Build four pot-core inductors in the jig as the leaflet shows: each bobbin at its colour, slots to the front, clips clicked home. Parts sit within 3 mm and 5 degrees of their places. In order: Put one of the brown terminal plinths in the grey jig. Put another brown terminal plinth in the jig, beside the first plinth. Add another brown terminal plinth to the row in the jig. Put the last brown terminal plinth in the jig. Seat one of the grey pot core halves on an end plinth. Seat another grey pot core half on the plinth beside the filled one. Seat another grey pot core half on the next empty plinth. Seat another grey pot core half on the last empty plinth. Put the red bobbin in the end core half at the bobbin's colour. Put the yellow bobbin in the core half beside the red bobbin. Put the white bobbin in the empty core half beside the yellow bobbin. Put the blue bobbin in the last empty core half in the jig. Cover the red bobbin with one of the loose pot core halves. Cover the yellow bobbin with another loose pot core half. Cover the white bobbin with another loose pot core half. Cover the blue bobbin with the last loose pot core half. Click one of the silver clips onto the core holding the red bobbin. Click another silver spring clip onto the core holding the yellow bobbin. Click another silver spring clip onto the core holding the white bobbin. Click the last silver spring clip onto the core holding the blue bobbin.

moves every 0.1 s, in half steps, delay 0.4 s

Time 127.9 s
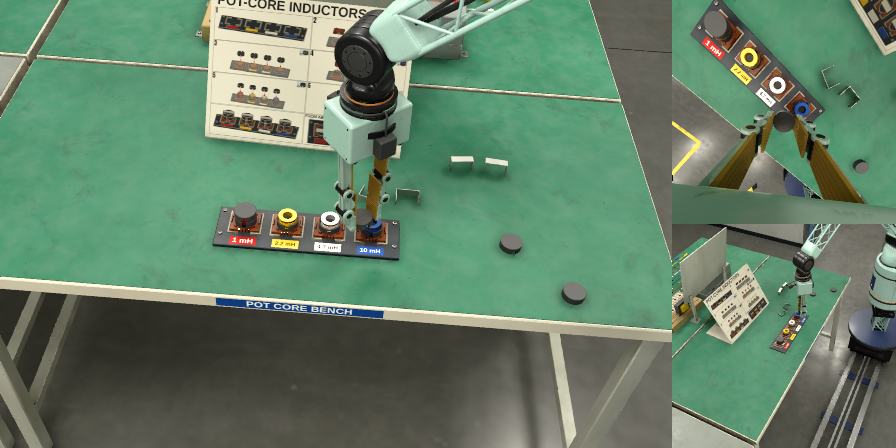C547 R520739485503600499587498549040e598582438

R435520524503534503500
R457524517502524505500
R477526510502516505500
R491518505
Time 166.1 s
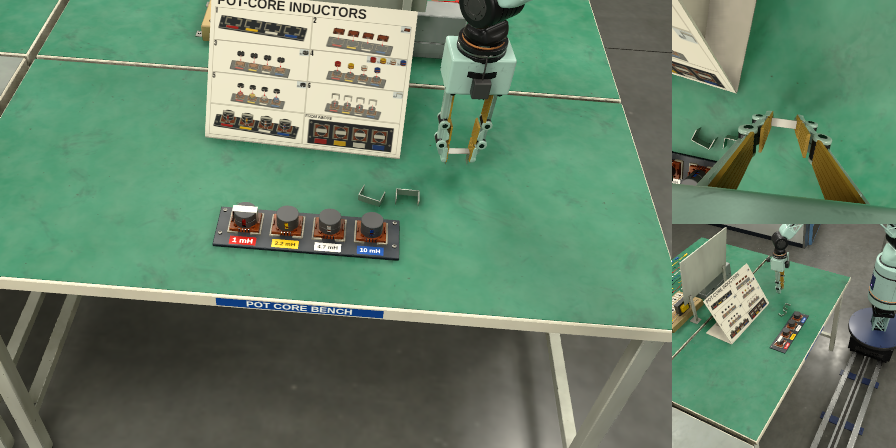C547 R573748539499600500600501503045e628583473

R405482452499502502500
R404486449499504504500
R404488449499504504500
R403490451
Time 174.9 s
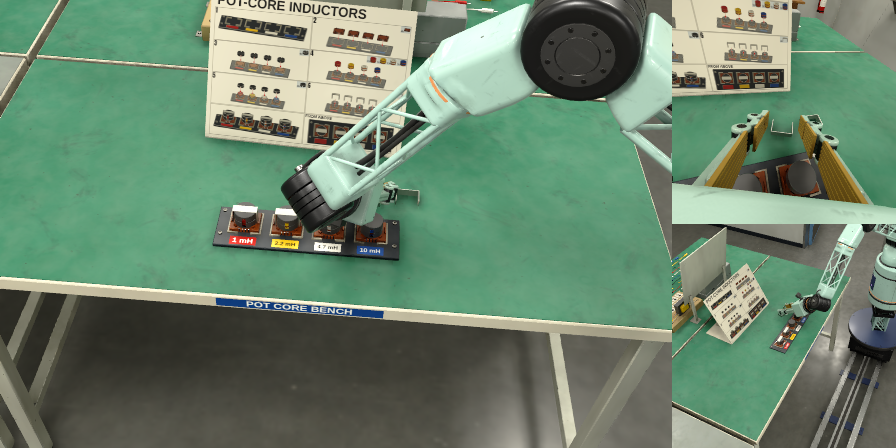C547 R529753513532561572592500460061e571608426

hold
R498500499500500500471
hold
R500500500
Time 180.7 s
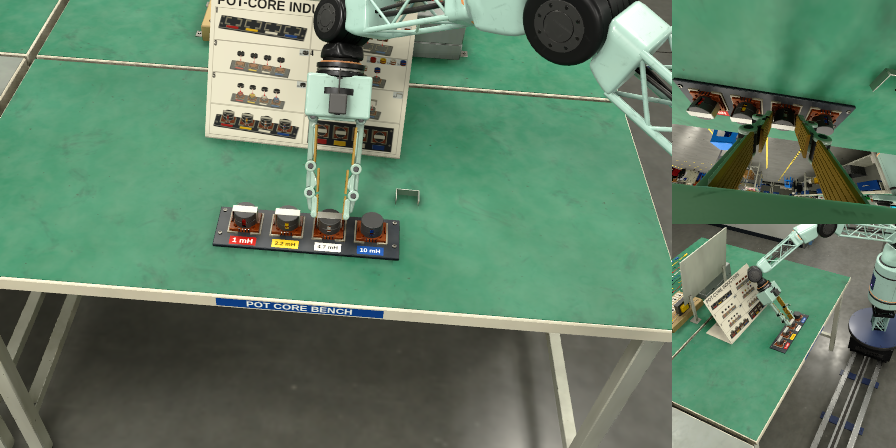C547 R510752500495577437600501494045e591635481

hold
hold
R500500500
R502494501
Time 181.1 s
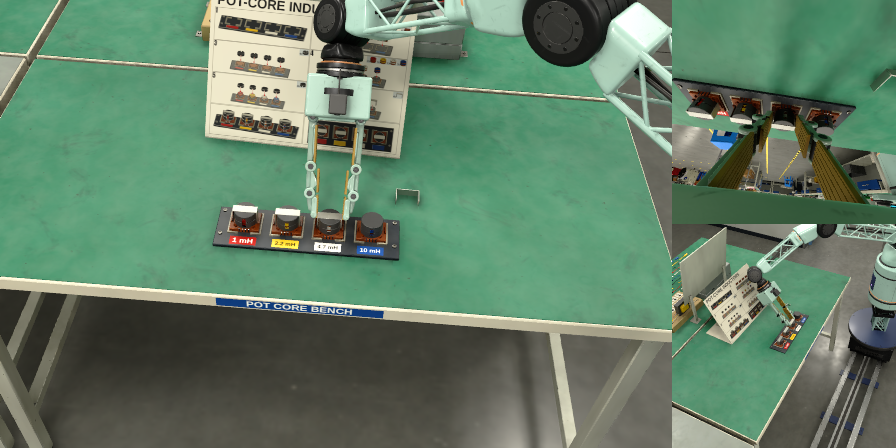C547 R510752499496577436600501494045e591635481

R502492501
hold
hold
hold
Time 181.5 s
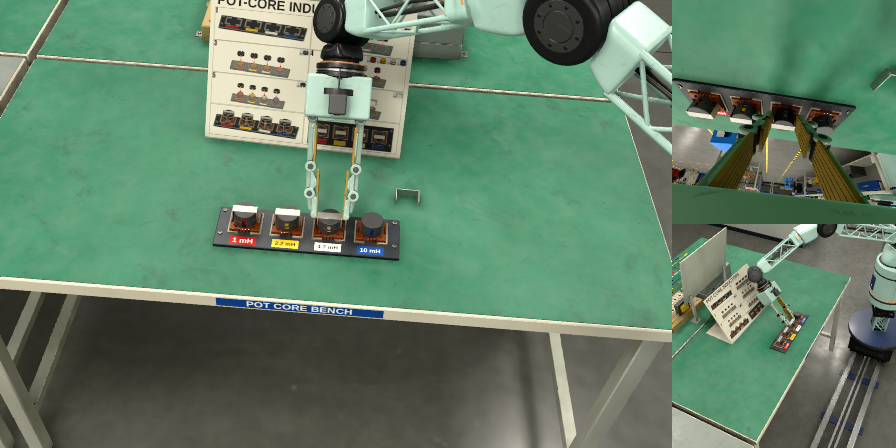C547 R509752499496577437600500494045e591634480

hold
R500502500
R500504500
R500506500
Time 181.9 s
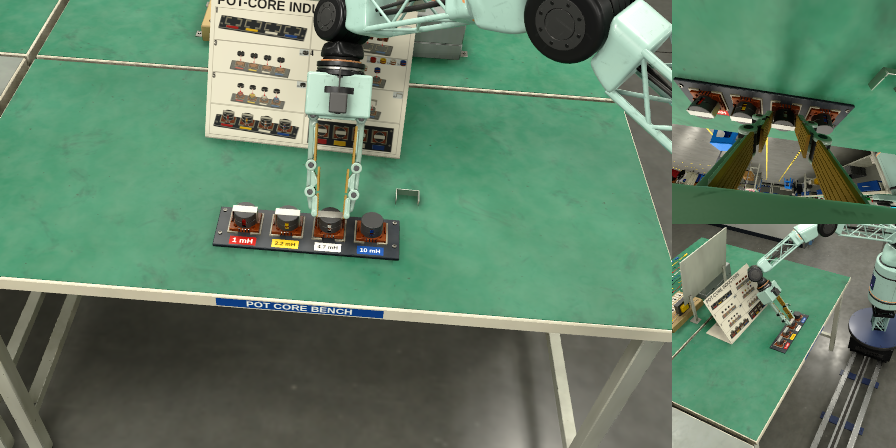C547 R510751500496578437600500494045e591633480

R500504500498500499515
hold
hold
hold
hold
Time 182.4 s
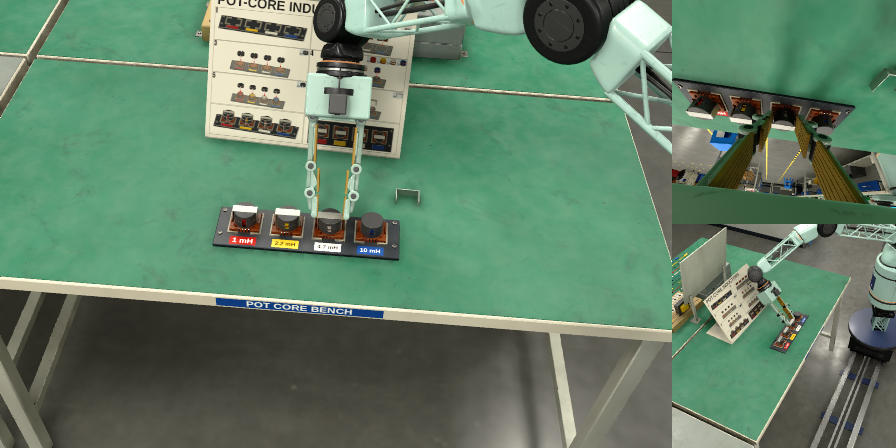C547 R510752499496578437600500494045e591634480

hold
R500484500
R501468503502500501500
R516454509511500500500
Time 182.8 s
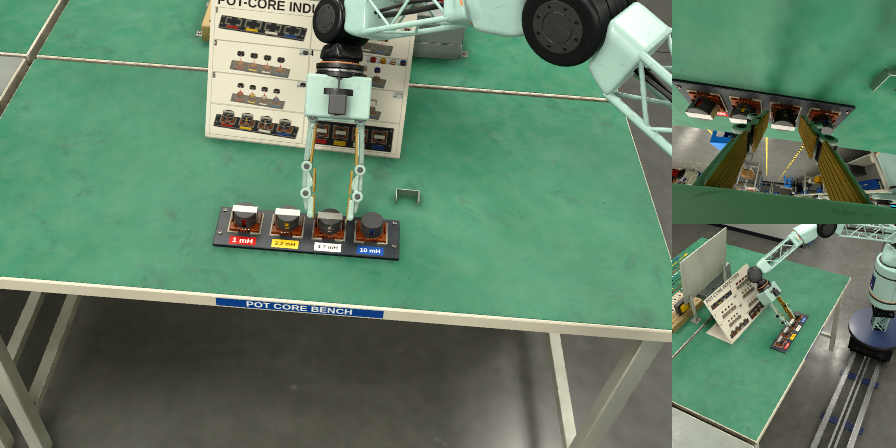C547 R510752499496577437600500494061e591635481

R535452516518500498500
R559460525529502498500
R576480537536502497500
R584490538540502497500
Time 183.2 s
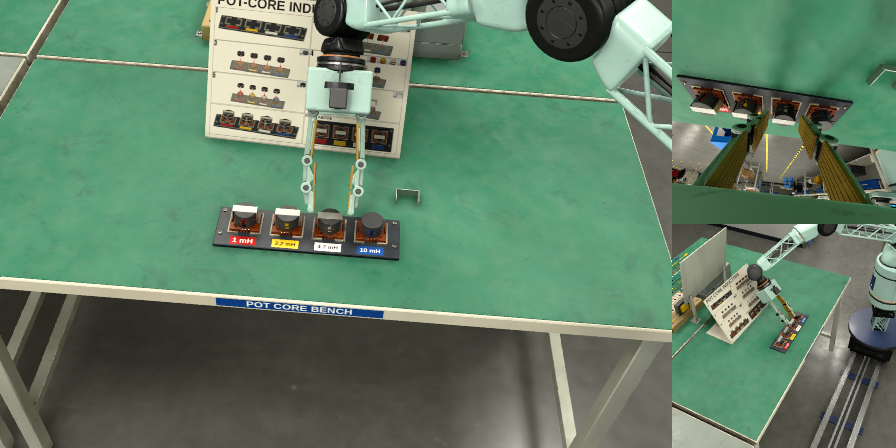C547 R510748500496578438600500494061e591633480

R584498542543500494500
R583502540543500494500
R581510539542500493500
R575522534540500492500
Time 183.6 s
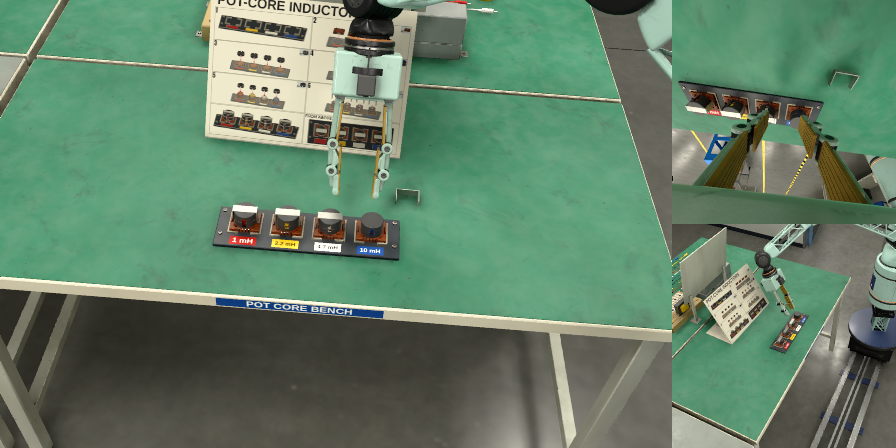C547 R523742506495589455600502492061e600611474

R564532530538500491500
R540538518531500493500
R518536509522500494500
R505526504
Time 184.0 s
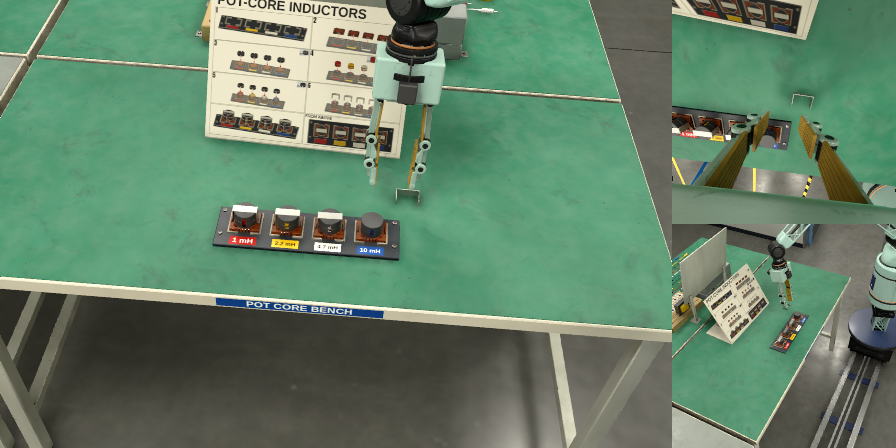C547 R541743514496598481600502491061e611590466

R502514501506500496500
R500506500
R498504499
hold
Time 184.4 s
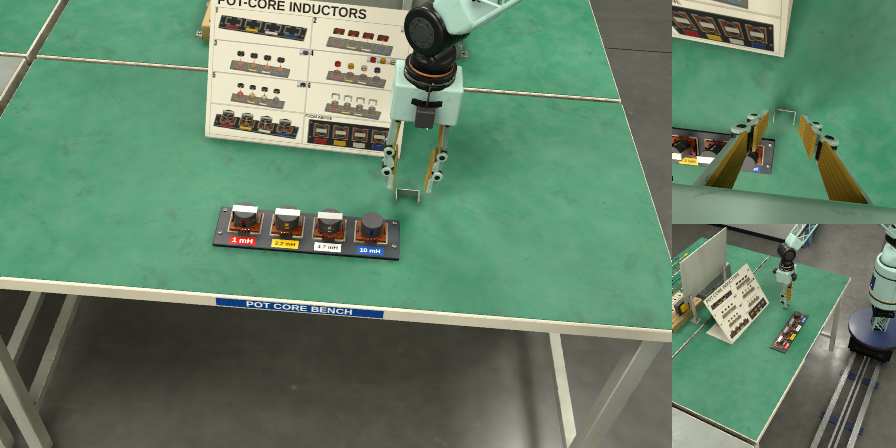C547 R549750518498600498600502491061e613584461

hold
hold
hold
R500518500
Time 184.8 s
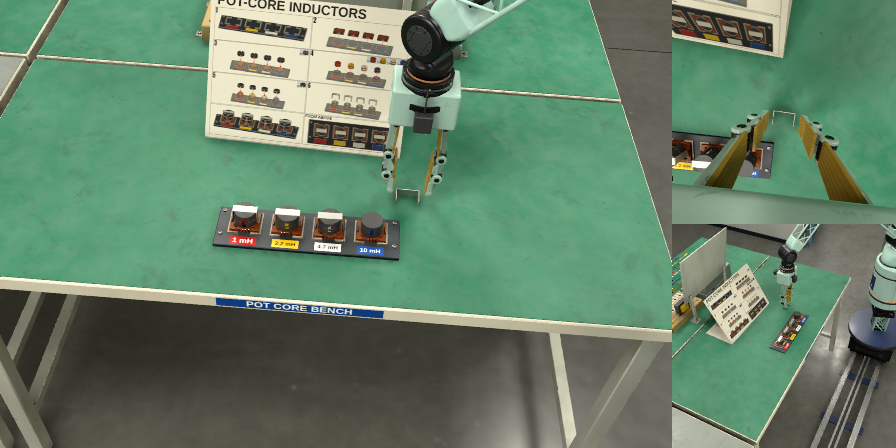C547 R549752518500600500600500491061e611585460

R500534500
R500536500
R500520500
R500508500
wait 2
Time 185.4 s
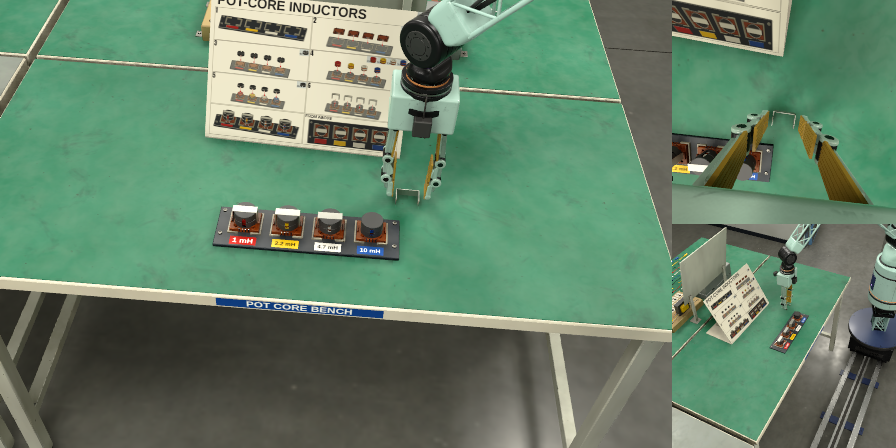C547 R549756518500600500600500491061e610587461

R498498499500500500471
hold
R500500500
hold
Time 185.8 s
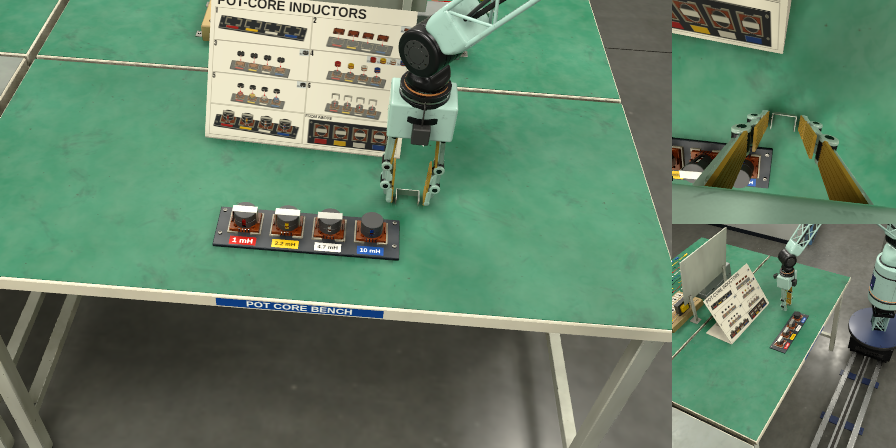C547 R549759518500600501600500491061e609589462

hold
hold
hold
hold
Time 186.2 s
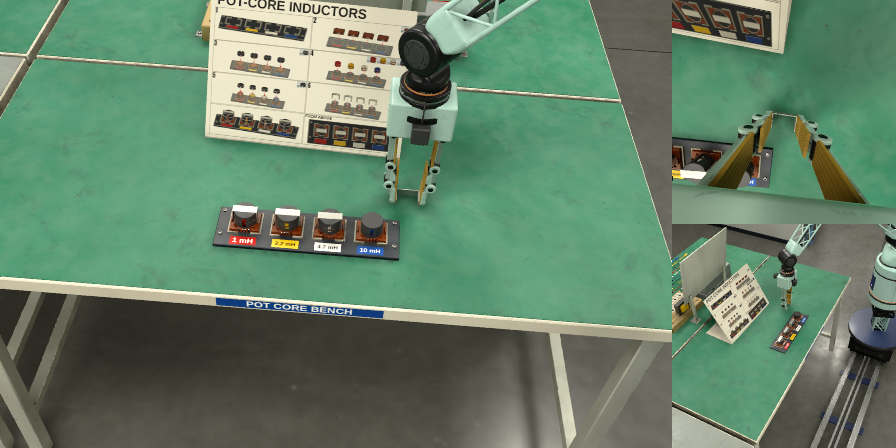C547 R549758518500600500600500491046e609589462

R501486498500504500500
R505470493500508500500
R518460471500516500500
R530464452500524500500
R538480442500526500500
R536496448496524499500
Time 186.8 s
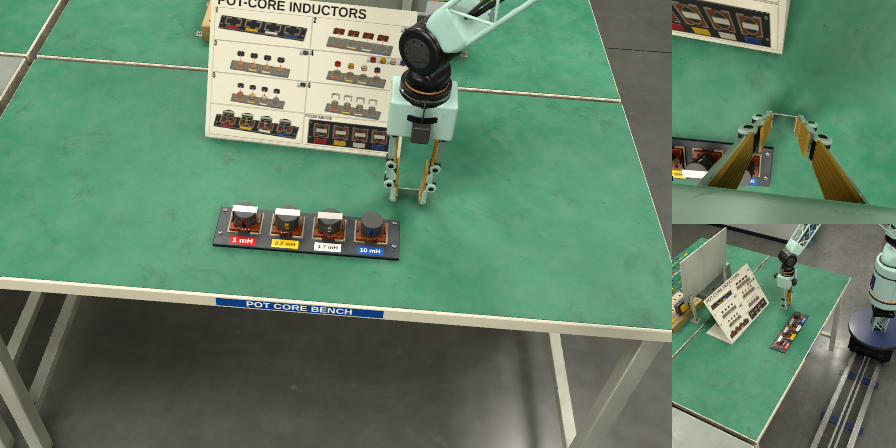C547 R549757518500600500599500489045e609588462

R525512465497518497500
R514520480497510497500
R506518491
R501510498
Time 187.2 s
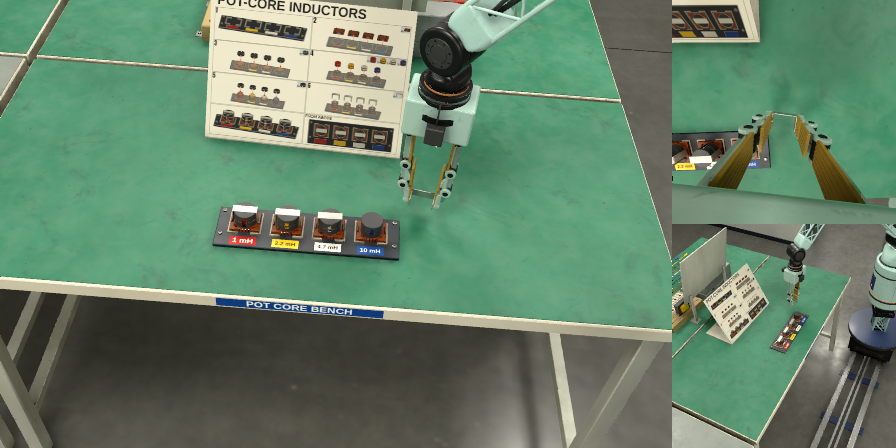C547 R555751507499600502596502472045e614578455

R500504500
hold
hold
hold
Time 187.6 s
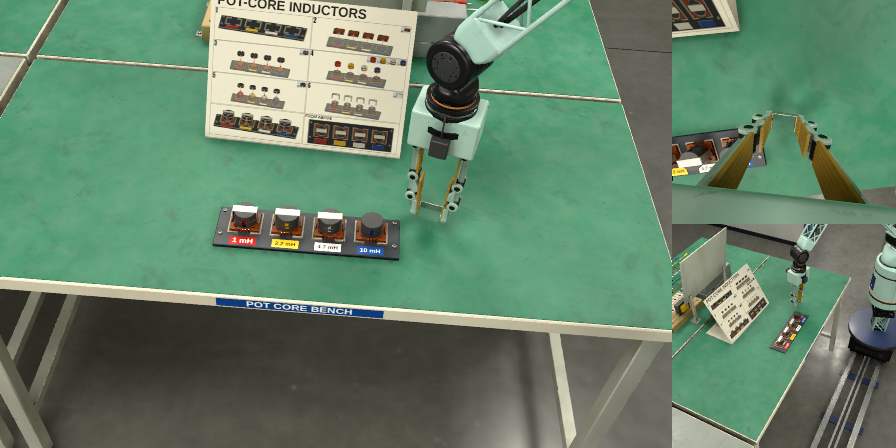C547 R558754504500600501594500466045e614578454

R498510499
R498518499
R498518499
R500510500
R500508500
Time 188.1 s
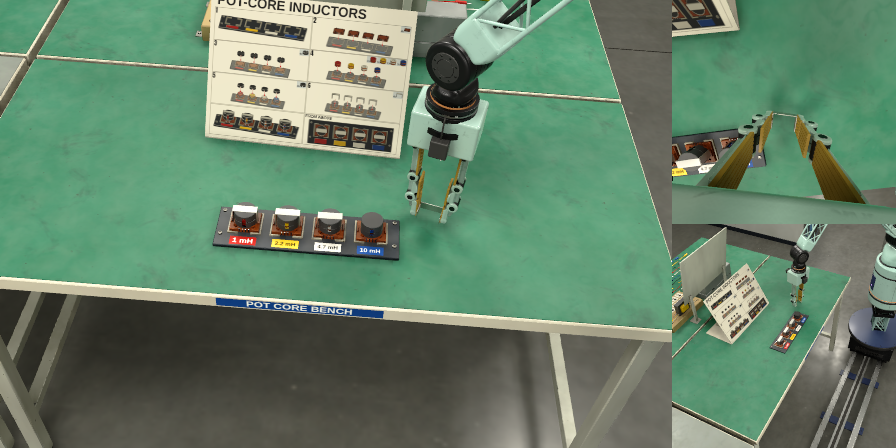C547 R558754504500600501594500466045e614578454

R500508500
hold
hold
R500502500500502500519
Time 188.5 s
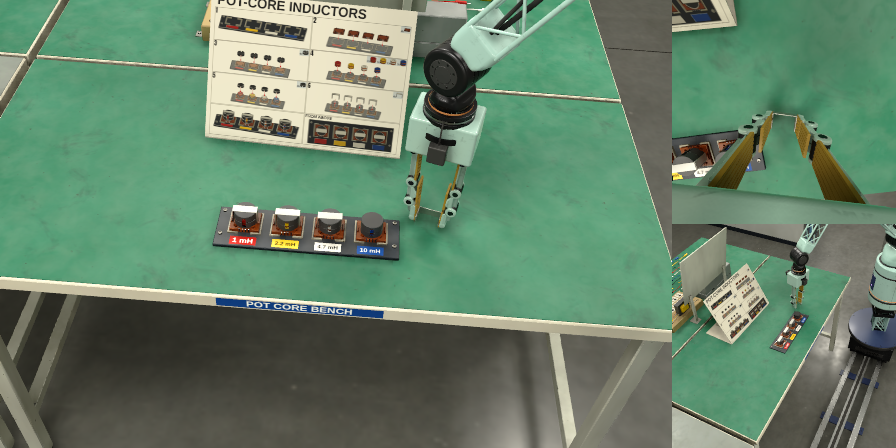C547 R558758503500600501594500466045e612580455

hold
hold
hold
hold
hold
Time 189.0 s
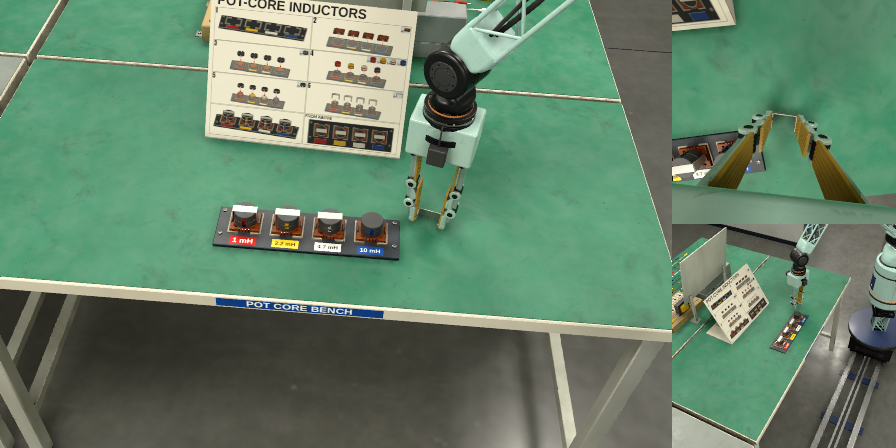C547 R558758503500600501594500465045e612581455

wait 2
R500488500500500500496
R500476500
R502472501492500503500
R500478500485500505500
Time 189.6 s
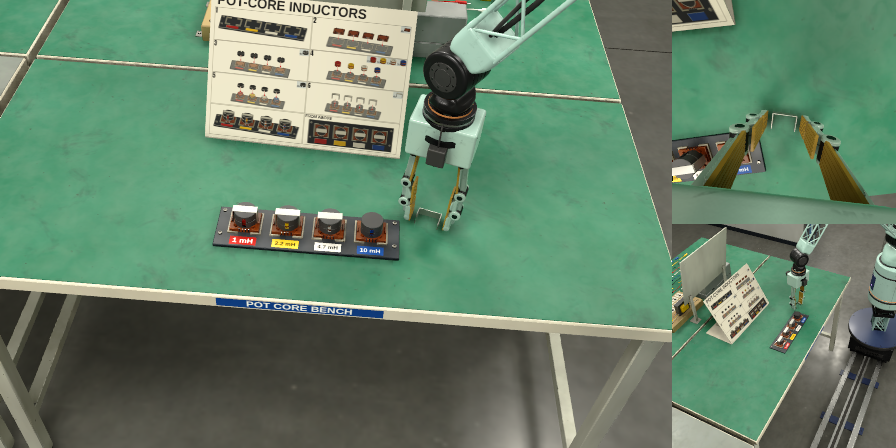C547 R558759503500600501594500465065e612581455

R501484503475500509500
R499484502468500511500
R502486507464500514500
R502486505464500514500
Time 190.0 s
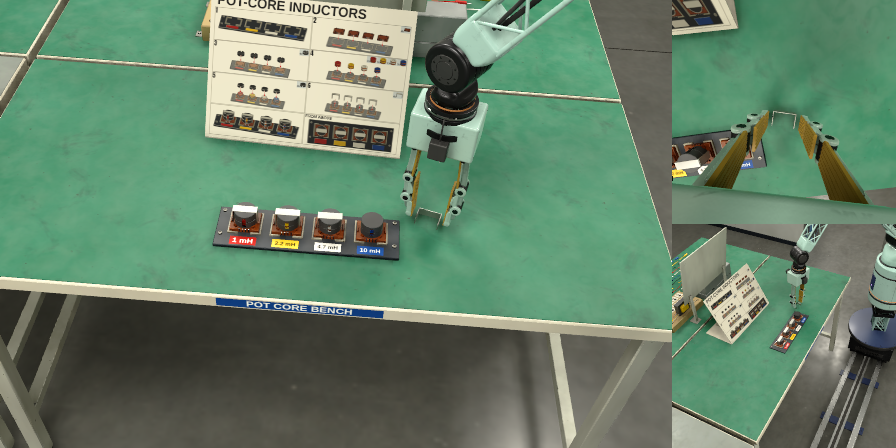C547 R558755503499600499594500465061e614578455

R504488510464500516500
R502492512464500516500
R504494512464500516500
R506496511463500513500
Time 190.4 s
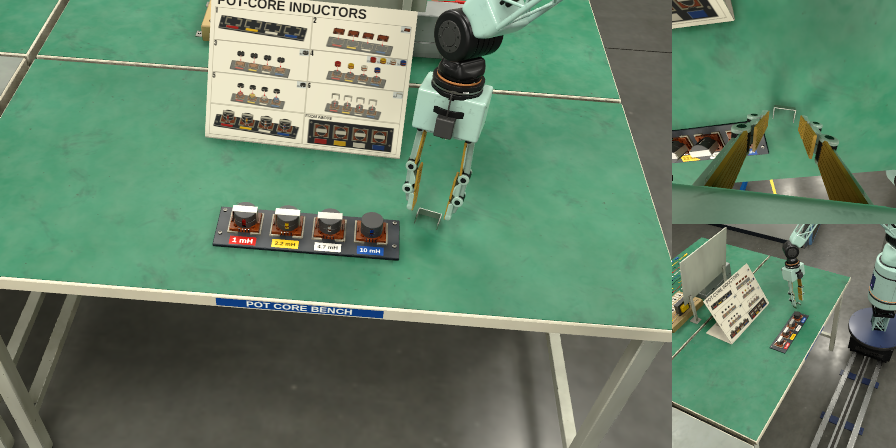C547 R558751504493598480594500465061e619581463

R507500516463502513500
R505504515464502514500
R504510510471500514500
R503516503477500510500
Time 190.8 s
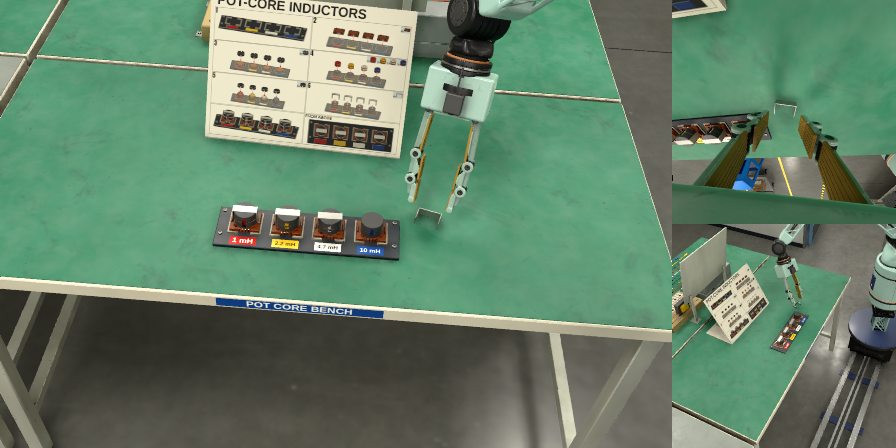C547 R559748506484589457594500465061e624589476

R502516501
R501510503
R501504498
hold
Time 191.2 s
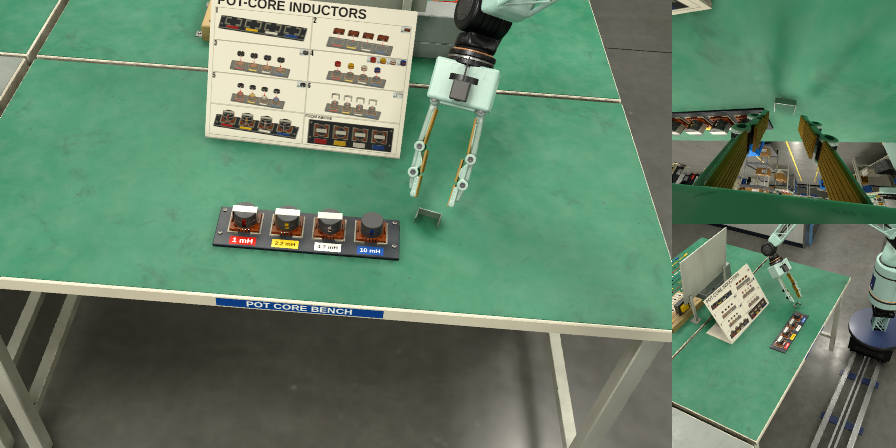C547 R560749509477575438594500465061e626603490

hold
hold
R500518500
R498536499499502502500
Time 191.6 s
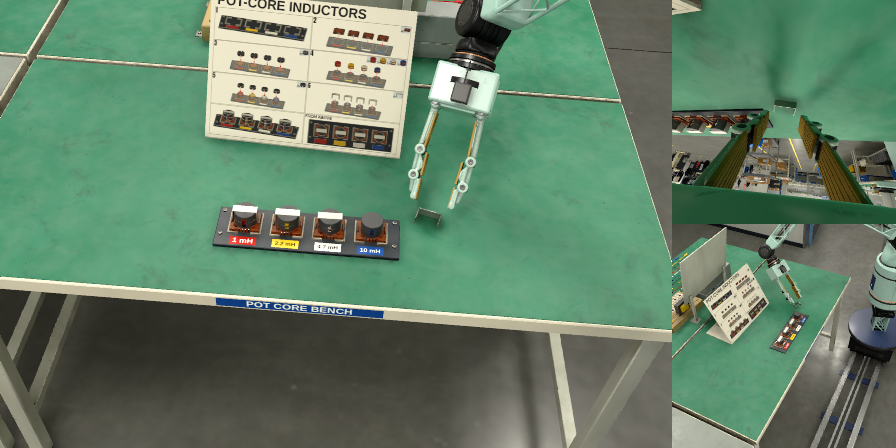C547 R560751509476571434594500465061e626608494

R498536499
R500522500
R500512500
hold
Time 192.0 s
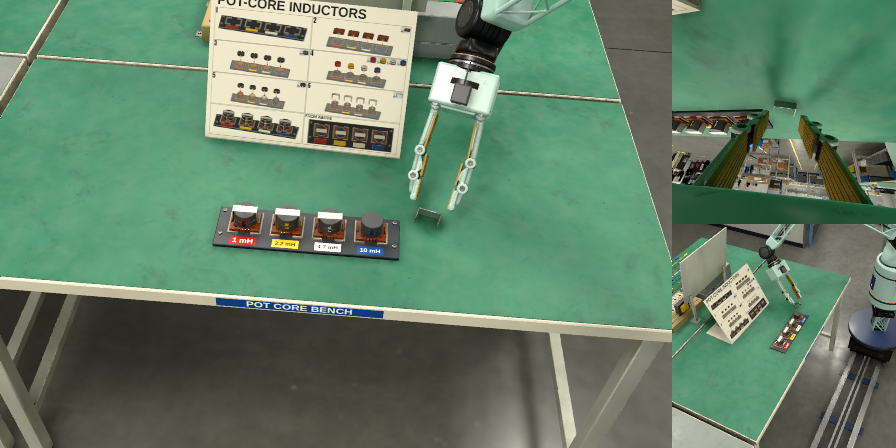C547 R560752509476571434594500465061e626608494

hold
R500498500501500498471
hold
hold
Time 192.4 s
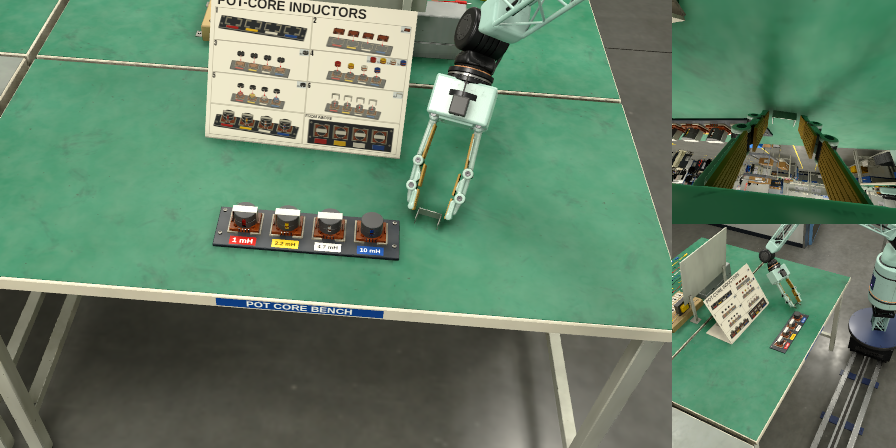C547 R560758509475571434593500464061e625612496

hold
hold
hold
hold
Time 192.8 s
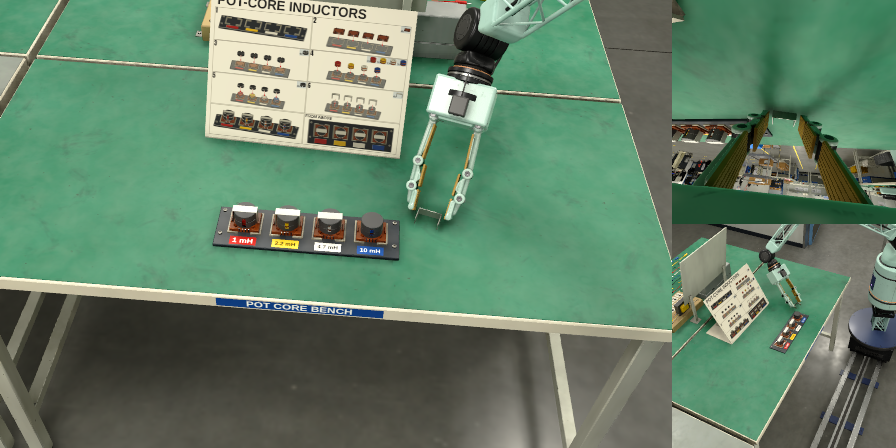C547 R560758508475571434593500464056e625612496

hold
R500486500507498498500
R500472500517496496500
R497460497528494490500
R493460497536494486500
R488460493538492485500
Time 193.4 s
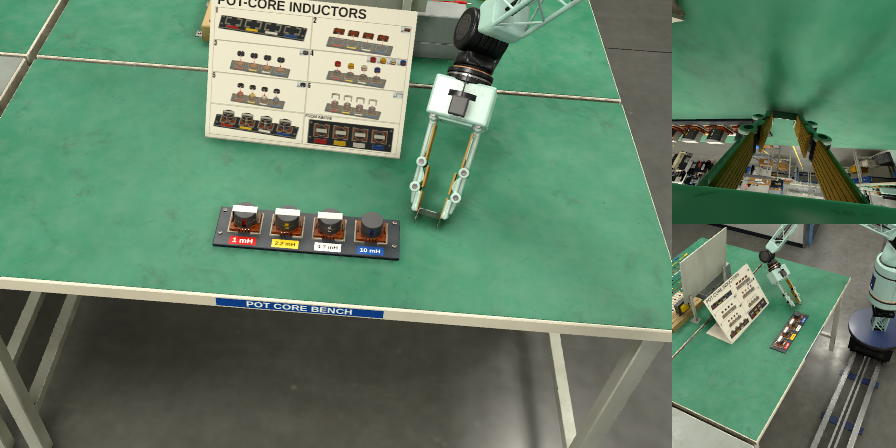C547 R560758509475571434593500464045e625612496

R485462490538492485500
R482464486537492487500
R478466485539492488500
R474470483539492488500
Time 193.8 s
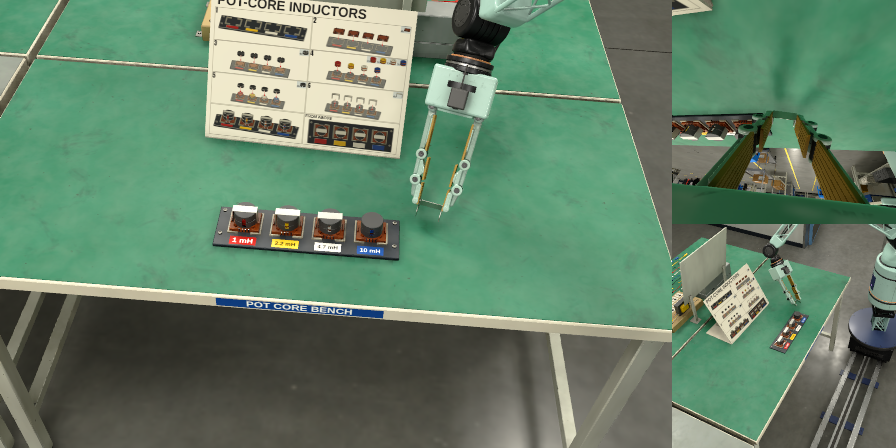C547 R559751508480582446594501467045e624598485

R471474480539492488500
R469478479539492488500
R469480479539494490500
R468484479539494490500
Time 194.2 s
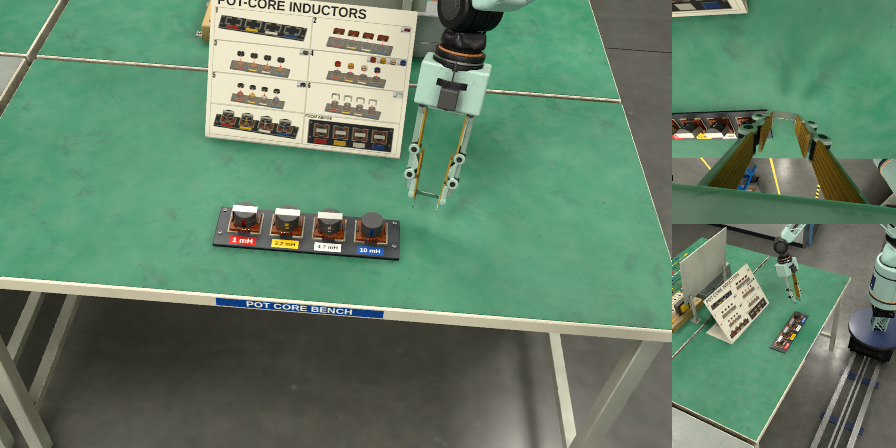C547 R556744506490595469596501472045e621583467

R467486476540492490500
R465488475540492490500
R465490475540494492500
R464496477539494494500
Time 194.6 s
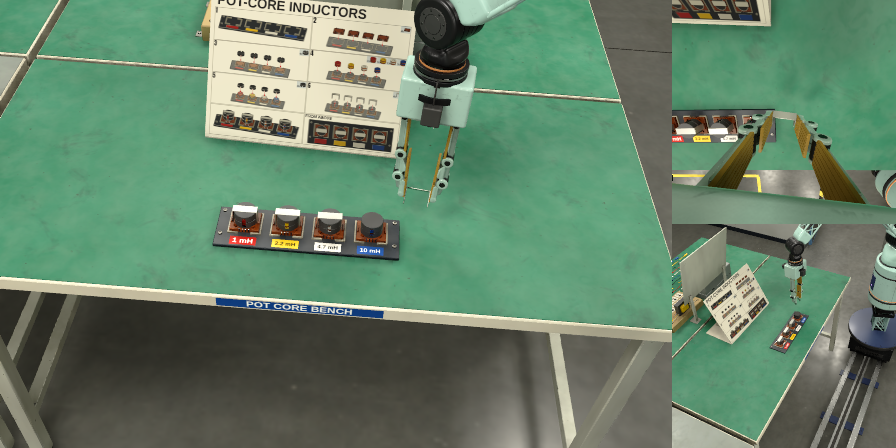C547 R549739501498600496597501478045e616573449

R465496475540492492500
R465498475542492493500
R465502475541492495500
R464508477541492495500
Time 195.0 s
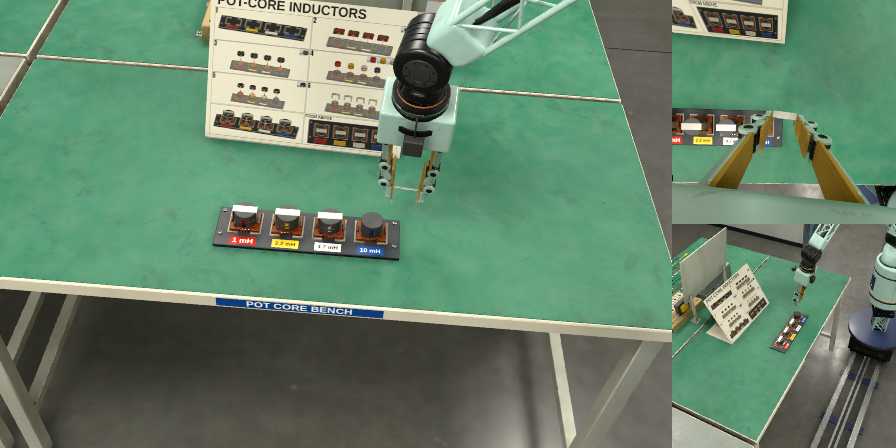C547 R542736496504597523598500483045e610570434

R466512478540494497500
R472520483536494497500
R481524488530494499500
R491522496518496498500
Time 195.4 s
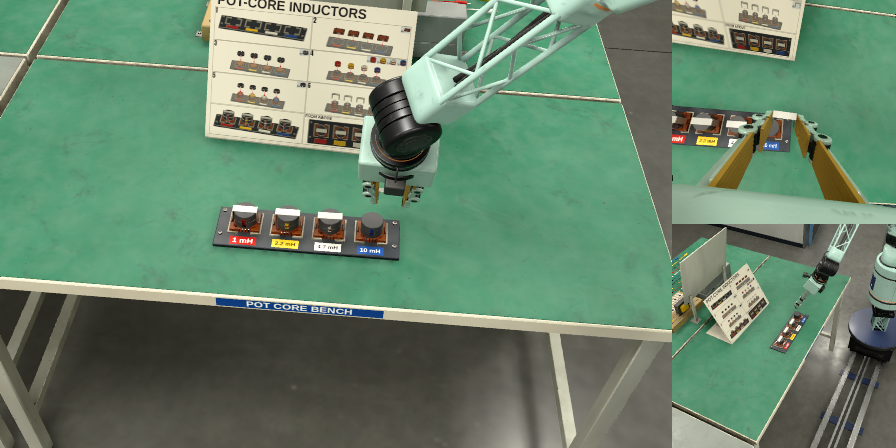C547 R535736491506587549599500488045e600572420

R496512499
R500506500500500500500
hold
hold
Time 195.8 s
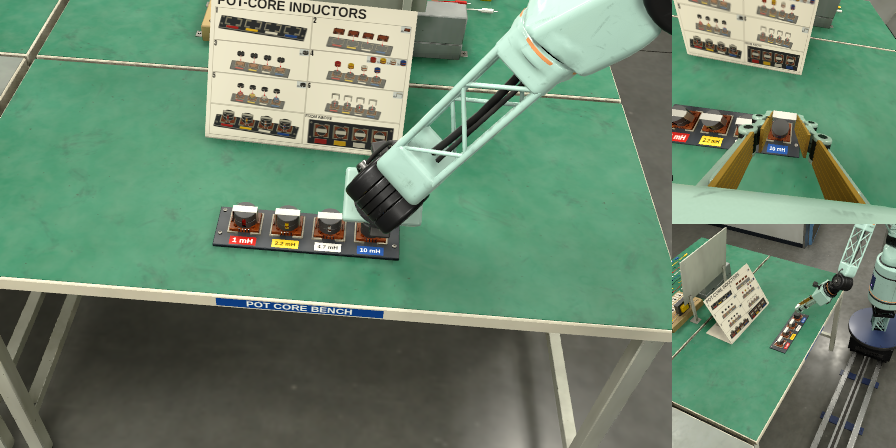C547 R529740488505573568600500493045e588580411

hold
hold
R499510497497500501500
R498518495
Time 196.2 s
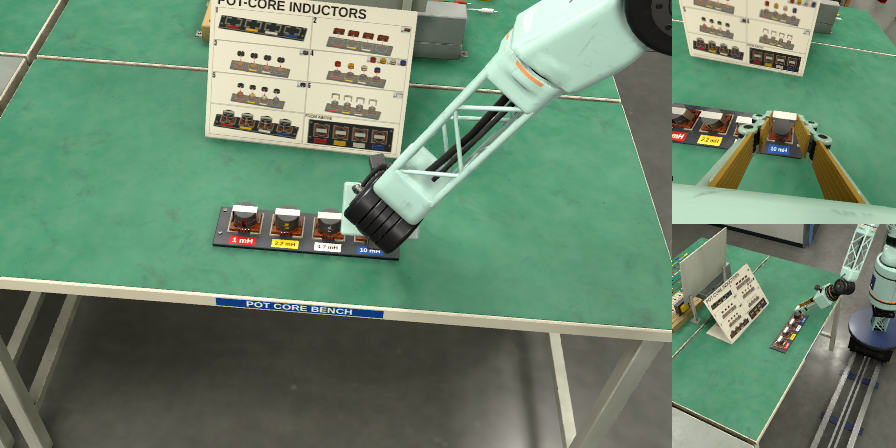C547 R529741487505570571600500493045e586582410

R500520496
R501518498498500499500
R500524500
R500532500
R500528500
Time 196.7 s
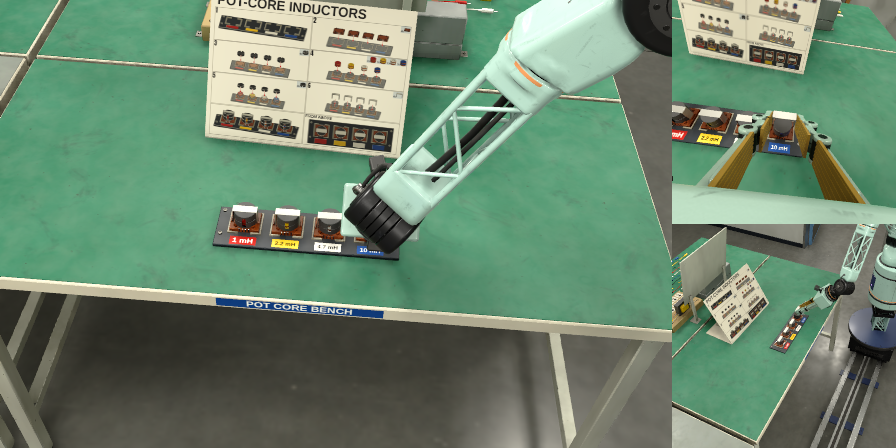C547 R529743487505571570600500493045e585583410

R500520500
R500514500
R501514503
R501514503
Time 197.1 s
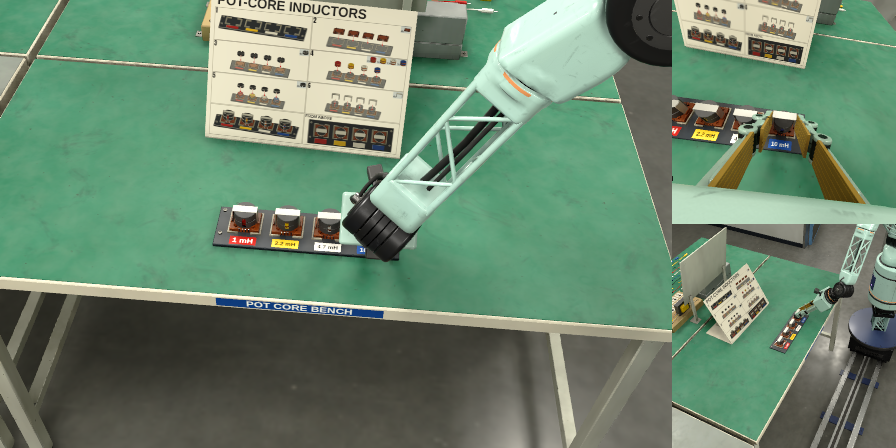C547 R529749486505572569600500493045e582586411

R501518503
hold
hold
R501510503
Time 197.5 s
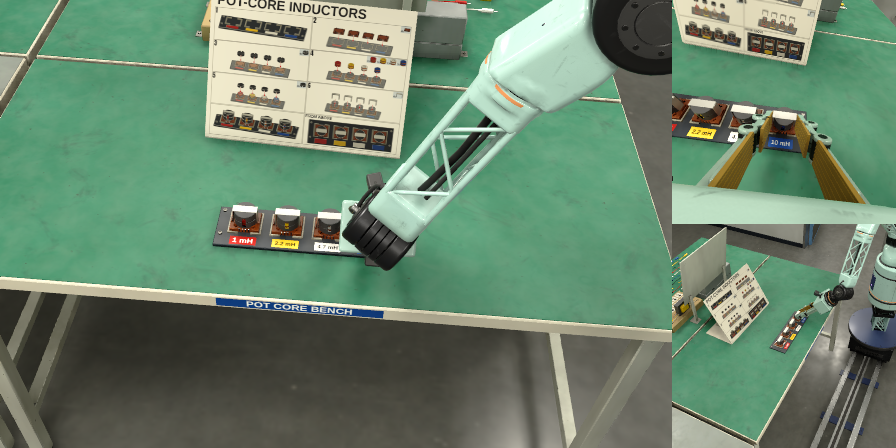C547 R529752487505571570600500493046e581589412

R500508500
R500506500
hold
hold
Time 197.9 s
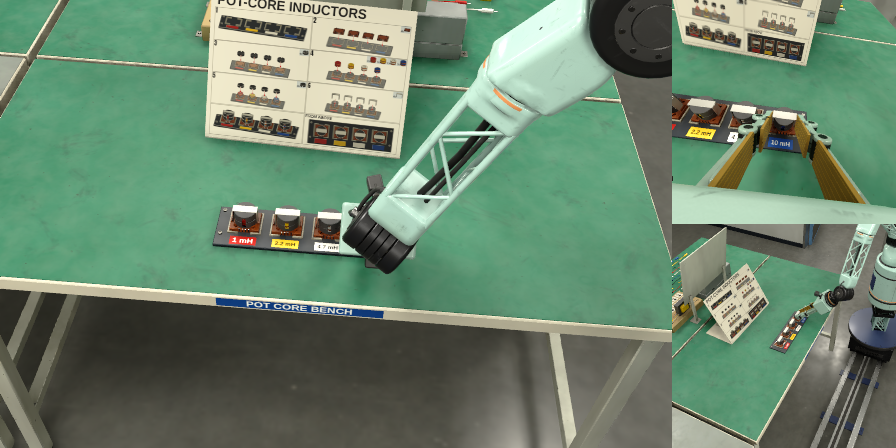C547 R529752487505571571600500493046e580589411

R500500500
R501494498
hold
R501494498
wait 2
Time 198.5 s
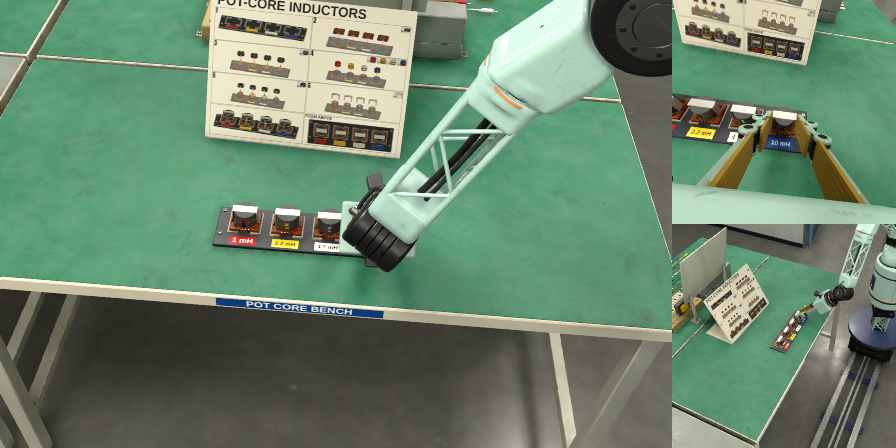C547 R529752487505571570600500493045e580589412

hold
R499500497
R499502497
R499504497
R501502498500500500515
hold
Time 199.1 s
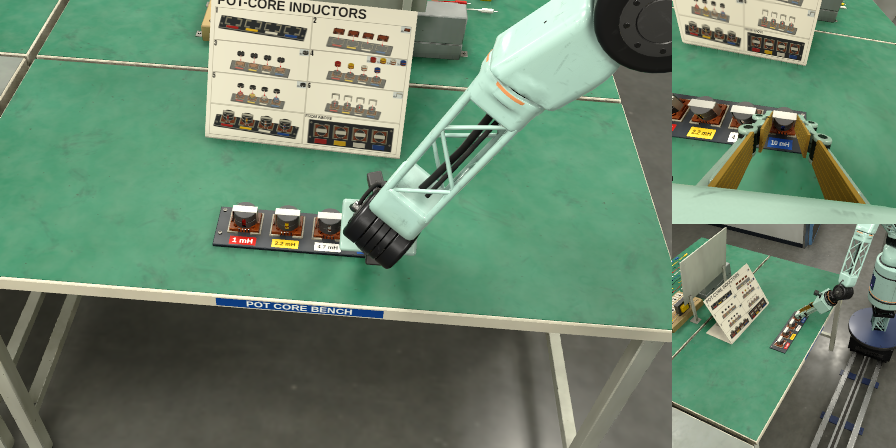C547 R529751487505572569600500493045e581588412

hold
hold
hold
hold
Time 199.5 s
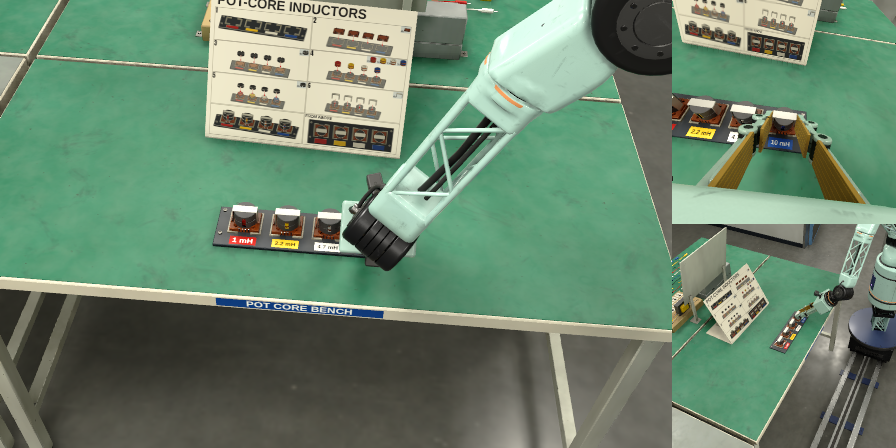C547 R529752487505571570600500493045e581589412

hold
hold
R500486500
R500468500
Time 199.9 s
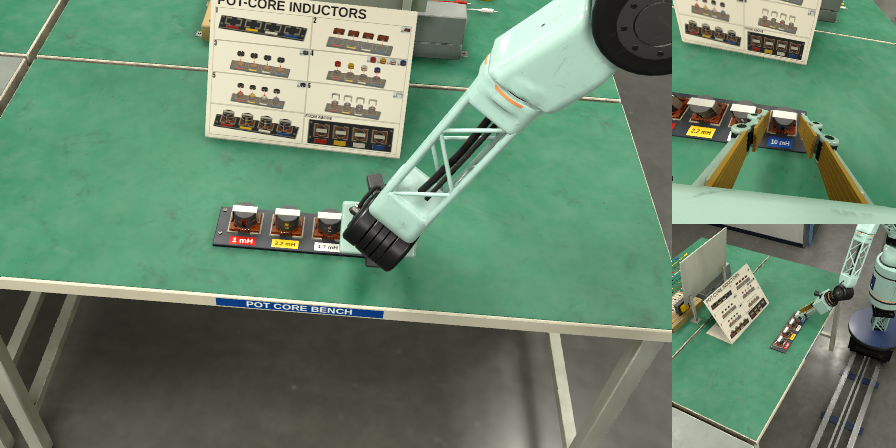C547 R529752486505572570600500493061e581589412

R500452500495500502500
R500446500488500502500
R501446498476500501500
R500450496465500501500
R500454496462502502500
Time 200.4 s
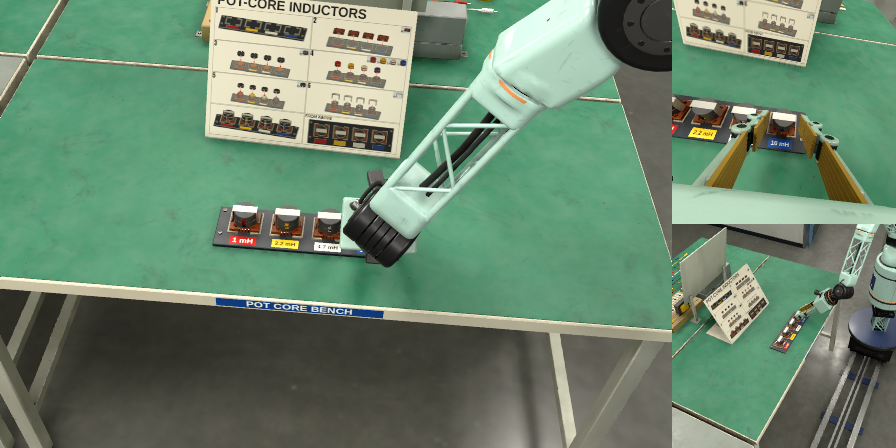C547 R529749486505572570600500493061e582586411

R498456493462502502500
R498458488462500502500
R497456486460500503500
R497458481460500503500
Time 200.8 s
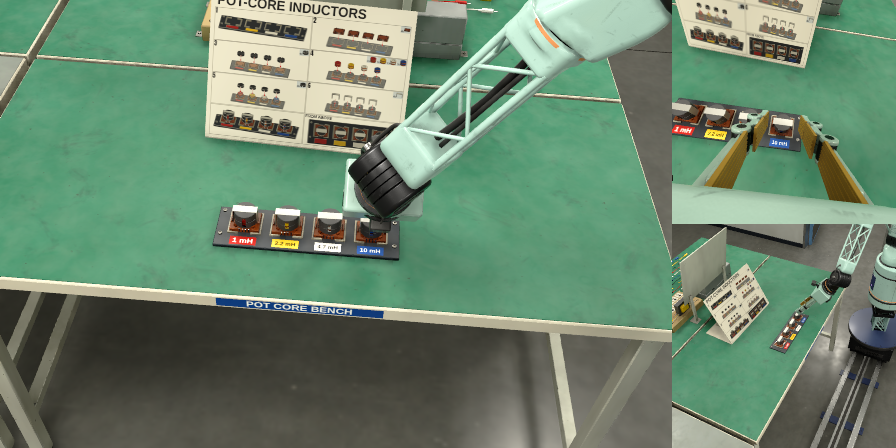C547 R529738486504581558600500493061e594575413

R497462475458500503500
R496470466460500503500
R497476464462500504500
R497484471469500503500
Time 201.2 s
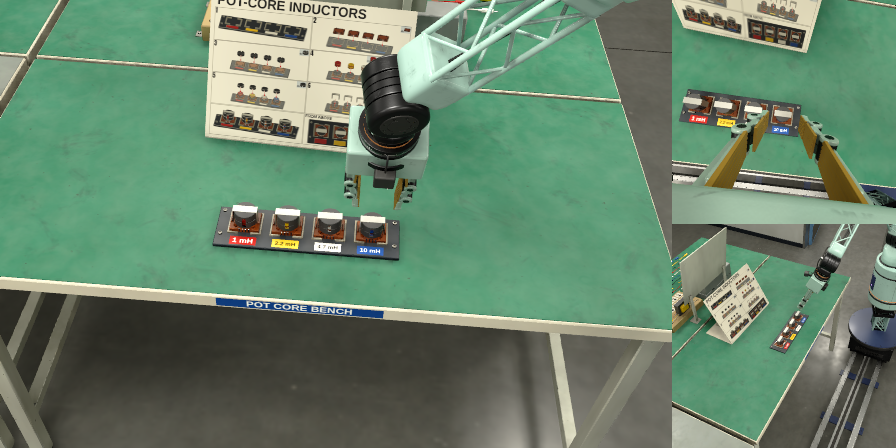C547 R529728483503593536600500493061e605567419

R497494481480500501500
R497500490489500500500
hold
R502502501
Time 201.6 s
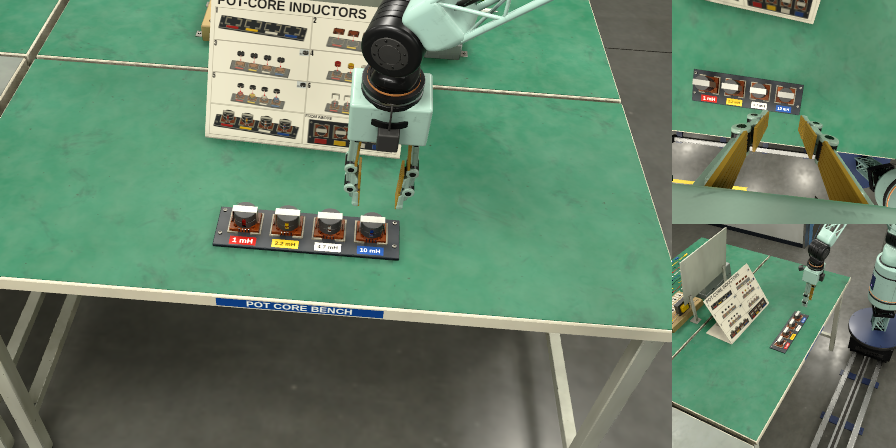C547 R528721477500600510600500493061e611565425

hold
hold
hold
hold
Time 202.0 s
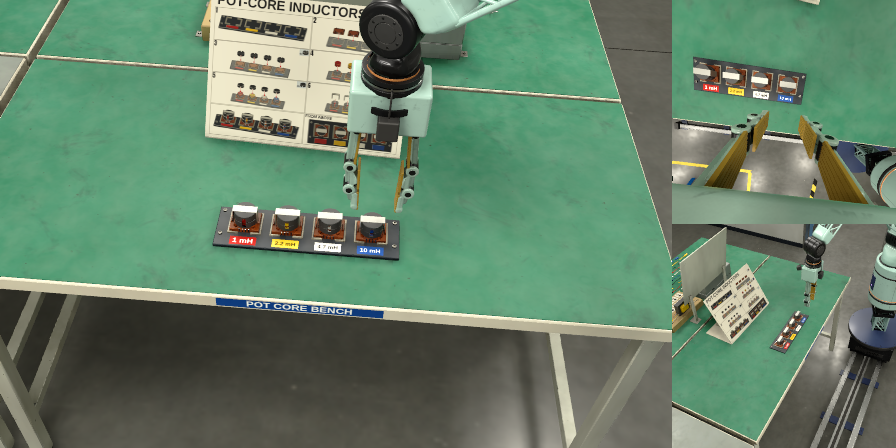C547 R528720475500600501600500493061e611566427

hold
hold
hold
hold
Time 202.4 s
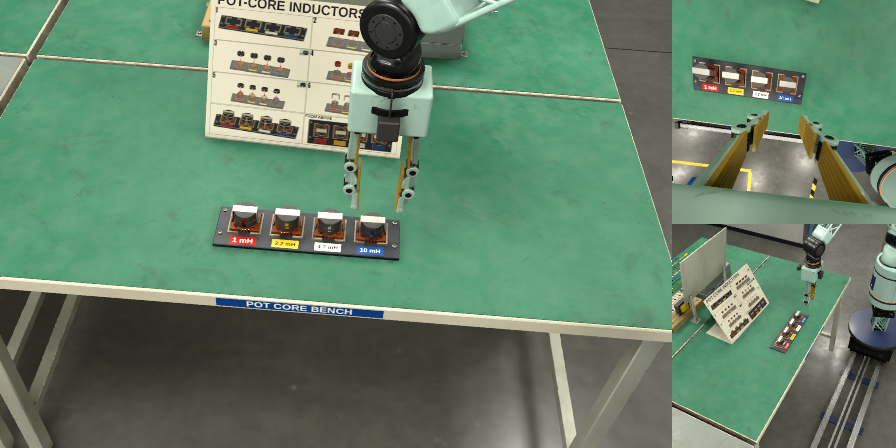C547 R528720474500600501600500493061e611566427

hold
hold
hold
hold
